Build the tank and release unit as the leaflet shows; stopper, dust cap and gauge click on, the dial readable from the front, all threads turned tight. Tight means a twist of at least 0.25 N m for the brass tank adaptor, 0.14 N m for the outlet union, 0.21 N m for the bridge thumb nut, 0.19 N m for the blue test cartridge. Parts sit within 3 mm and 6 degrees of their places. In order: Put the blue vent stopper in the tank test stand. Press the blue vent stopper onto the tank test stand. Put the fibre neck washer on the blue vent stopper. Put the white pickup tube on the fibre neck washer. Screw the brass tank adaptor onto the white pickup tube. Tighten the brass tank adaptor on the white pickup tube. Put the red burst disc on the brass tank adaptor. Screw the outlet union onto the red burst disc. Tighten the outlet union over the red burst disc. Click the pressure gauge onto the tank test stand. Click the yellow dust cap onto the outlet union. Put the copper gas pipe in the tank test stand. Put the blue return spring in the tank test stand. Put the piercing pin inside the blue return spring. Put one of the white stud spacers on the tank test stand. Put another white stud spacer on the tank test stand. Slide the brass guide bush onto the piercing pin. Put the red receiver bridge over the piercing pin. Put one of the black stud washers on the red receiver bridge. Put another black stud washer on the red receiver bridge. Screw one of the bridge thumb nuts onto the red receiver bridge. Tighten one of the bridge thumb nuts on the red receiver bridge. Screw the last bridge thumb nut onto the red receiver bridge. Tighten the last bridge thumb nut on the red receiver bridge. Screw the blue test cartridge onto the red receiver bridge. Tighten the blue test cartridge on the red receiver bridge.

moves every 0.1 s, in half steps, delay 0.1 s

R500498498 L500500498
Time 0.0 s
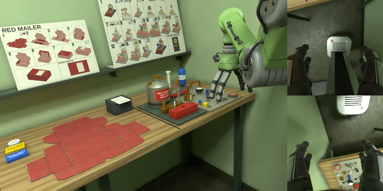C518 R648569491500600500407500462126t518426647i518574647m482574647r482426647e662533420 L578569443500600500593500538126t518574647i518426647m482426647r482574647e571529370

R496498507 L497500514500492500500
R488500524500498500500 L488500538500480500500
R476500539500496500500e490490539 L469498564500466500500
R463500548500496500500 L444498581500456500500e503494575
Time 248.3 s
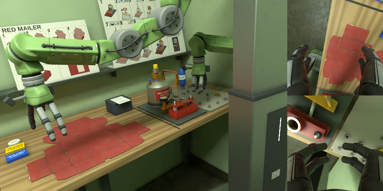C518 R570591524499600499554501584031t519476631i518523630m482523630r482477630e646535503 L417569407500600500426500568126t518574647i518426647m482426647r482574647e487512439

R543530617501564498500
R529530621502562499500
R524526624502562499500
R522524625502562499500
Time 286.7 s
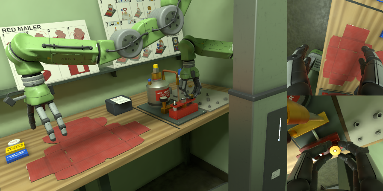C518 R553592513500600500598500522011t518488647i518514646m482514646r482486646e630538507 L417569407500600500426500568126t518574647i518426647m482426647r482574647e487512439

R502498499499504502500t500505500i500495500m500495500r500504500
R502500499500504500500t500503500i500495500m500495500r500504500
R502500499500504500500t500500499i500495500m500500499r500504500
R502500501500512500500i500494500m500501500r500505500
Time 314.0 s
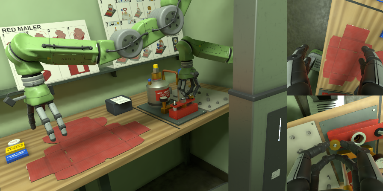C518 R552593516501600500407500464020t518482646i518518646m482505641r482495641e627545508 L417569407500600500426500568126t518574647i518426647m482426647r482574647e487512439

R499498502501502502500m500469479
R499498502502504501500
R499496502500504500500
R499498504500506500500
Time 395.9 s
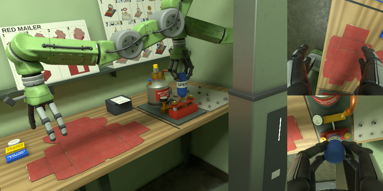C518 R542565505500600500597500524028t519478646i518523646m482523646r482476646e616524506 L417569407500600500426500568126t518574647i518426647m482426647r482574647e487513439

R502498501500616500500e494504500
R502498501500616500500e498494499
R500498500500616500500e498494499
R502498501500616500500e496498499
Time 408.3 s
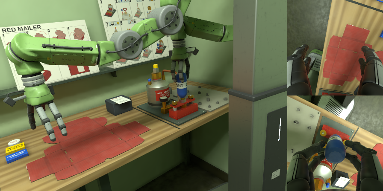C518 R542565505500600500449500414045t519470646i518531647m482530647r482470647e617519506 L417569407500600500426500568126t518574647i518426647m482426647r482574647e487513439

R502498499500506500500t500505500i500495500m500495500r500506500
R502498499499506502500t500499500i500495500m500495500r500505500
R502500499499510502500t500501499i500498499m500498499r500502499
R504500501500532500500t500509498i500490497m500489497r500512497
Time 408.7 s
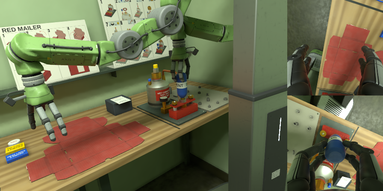C518 R542565505499600500446500416036t519473647i518525647m482526647r482475647e618519506 L417569407500600500426500568126t518574647i518426647m482426647r482574647e487513439

R502500499500554500500t500515496i500483494m500482494r500519493
R502500499500554500500i500483494m500482494
R502498499500542500500
R502498499500536500500t499513495i500481493m500480493r500520492
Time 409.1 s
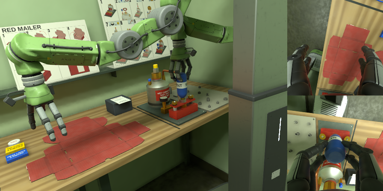C518 R542566505500600500422500438030t519477646i518523646m482524646r482477646e617521506 L417569407500600500426500568126t518574647i518426647m482426647r482574647e487513439

R502498499500534500500t499515494i500479492m500478492r500522491
R502498499500532500500t499517494i500476491m500475491r500525490
R502498499500532500500
R502498499500534500500i500477491
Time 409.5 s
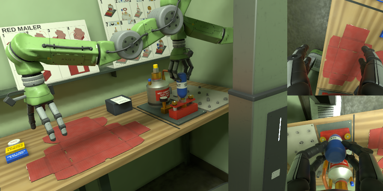C518 R542566505500600500410500457029t519477646i518522646m482523646r482478646e617523506 L417569407500600500426500568126t518574647i518426647m482426647r482574647e487513439

R502498499500532500500m500476491
R502498499500526500500
R502498499500518500500
R502498499500514500500
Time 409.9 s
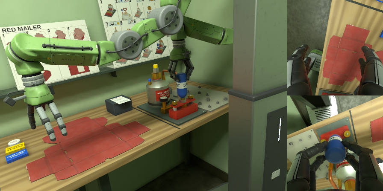C518 R542566505500600500403500476030t519477646i518522646m482523646r482478646e616524506 L417569407500600500426500568126t518574647i518426647m482426647r482574647e487513439

R502498499500512500500
R502498499500512500500
R502498499500512500500
R502498499500500500500
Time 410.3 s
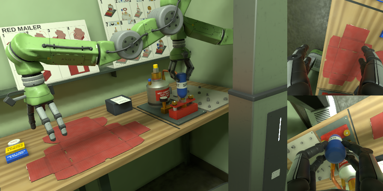C518 R542566505500600500402500482030t519477646i518522645m482523646r482478646e616524506 L417569407500600500426500568126t518574647i518426647m482426647r482574647e487513439

hold
hold
hold
hold
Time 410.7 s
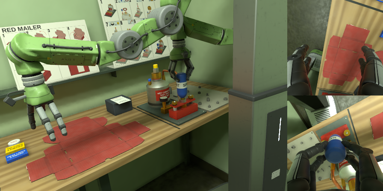C518 R542566505500600500402500481030t519477646i518522646m482523646r482478646e616524506 L417569407500600500426500568126t518574647i518426647m482426647r482574647e487513439

Rt500516494i500478492m500477491r500523491
Rt500508498i500489497m500489497r500511497
R502498499500500500500t499500500i500500501m500500501r500500501
Rt500499500i500501500m500501500r500499500
Rt500499500i500501500m500501500r500499500
R502500499500500500500t500499499i500502499m500502499r500498499
Rt500497499i500503499m500503499r500497499
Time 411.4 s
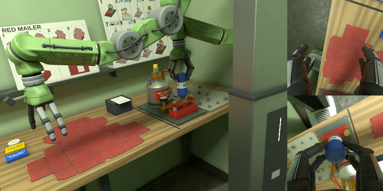C518 R542565505500600500402500481035t519474646i518525646m482526646r482475647e616524506 L417569407500600500426500568126t518574647i518426647m482426647r482574647e487513439

Rt499494500i500507500m500506500r500493500
Rr500493500
R504494501
R504474501t500493500i500507500m500507500r500493500
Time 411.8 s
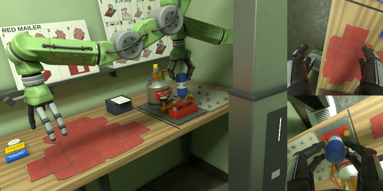C518 R542565505500600500402500481047t518469646i518531646m482531646r482468646e616524506 L417569407500600500426500568126t518574647i518426647m482426647r482574647e487513439

R503452503500496500500t500488500i500512500m500512500r500489500
R510440515500476500500
R517444534500454500500
R528464554500428500500
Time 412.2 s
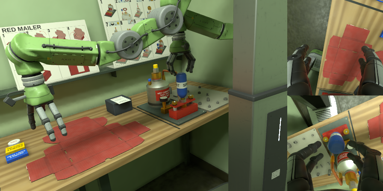C518 R543555508500600500406500465069t518457646i518542646m482542646r482458646e617516507 L417569407500600500426500568126t518574647i518426647m482426647r482574647e487513439

R534484568500410500500e522486511
R540500578502400501500e526502512
R540508583502398501500e522508511
R542512583502398499500e520508510 Le498496499
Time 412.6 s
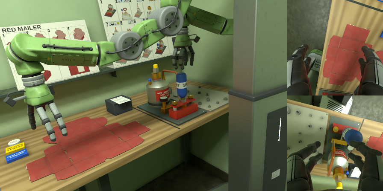C518 R550553523499600499448499414070t518457646i518543646m482543646r482457646e623515509 L417569407500600500426500568126t518574647i518426647m482426647r482574647e487514439

R543516581502398499500e517512507 Le498494499
R543518579502398499500e517508507
R543522575502400501500e515506505
R537522565502412501500e512506503
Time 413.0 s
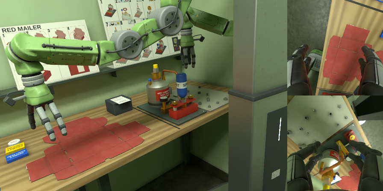C518 R558557539499600499517499401070t518457646i518543646m482543646r482457646e627517511 L417569407500600500426500568126t518574647i518426647m482426647r482574647e487513439

R530520553502428499500e508504502
R523520536502448499500e506504502
R516520523502464501500
R509516511502482501500
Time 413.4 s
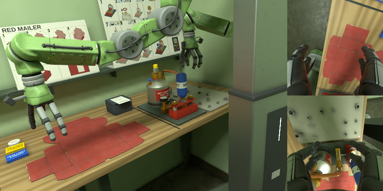C518 R563561548500600500555500416070t518457646i518543646m482543646r482457646e628518511 L417569407500600500426500568126t518574647i518426647m482426647r482574647e487513439

hold
hold
R502498499500500500500
hold
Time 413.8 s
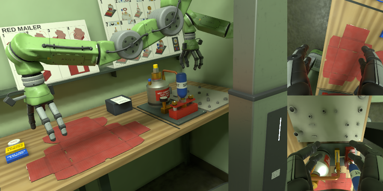C518 R563562548500600500557500418070t518457646i518543646m482543646r482457646e628518511 L417569407500600500426500568126t518574647i518426647m482426647r482574647e487513439

hold
hold
hold
hold
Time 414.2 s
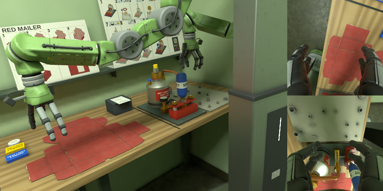C518 R563562548500600500557500418070t518457646i518543646m482543646r482457646e628518511 L417569407500600500426500568126t518574647i518426647m482426647r482574647e487513439

hold
hold
hold
hold
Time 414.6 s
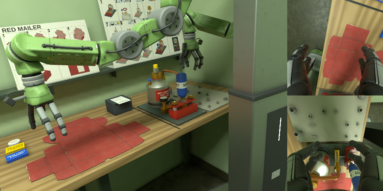C518 R563562548500600500557500418070t518457646i518543646m482543646r482457646e628518511 L417569407500600500426500568126t518574647i518426647m482426647r482574647e487513439

done
